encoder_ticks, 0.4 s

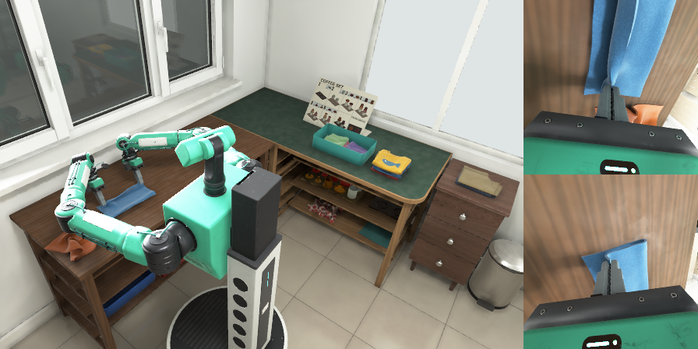R joints 85 25 -87 68 -78 103 -40, 655 -160 805, -36 4 -93, -92 10 37, 2. L joints 86 9 -88 53 100 -105 -49, 674 50 802, -37 2 -93, -92 8 37, 2. Torso joints 480. Base. Camera -586 789 1963, 40 -69 -60, -84 -53 5
3014,2335,1063,2817,1157,3221,1595,2,3025,2145,1042,2649,3191,859,1488,2,480,0,0,2048

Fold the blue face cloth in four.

3005,2318,1057,2775,1150,3219,1568,0,3017,2119,1037,2594,3180,860,1456,1,480,0,0,2048
